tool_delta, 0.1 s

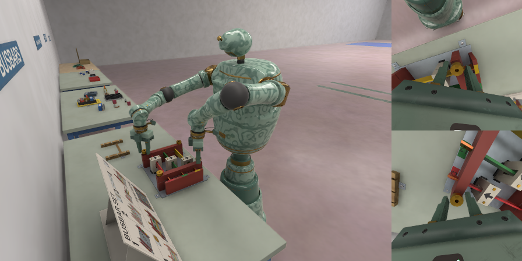R -283 579 974, 0 100 0, 93 0 -37, 39. L 0 578 892, 0 100 0, -1 0 -100, 38. Base. Camera 1532, -1 43 90, 100 2 0

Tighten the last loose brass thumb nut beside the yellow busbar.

R500500499500500477500 L500500499500500476500 B500500500
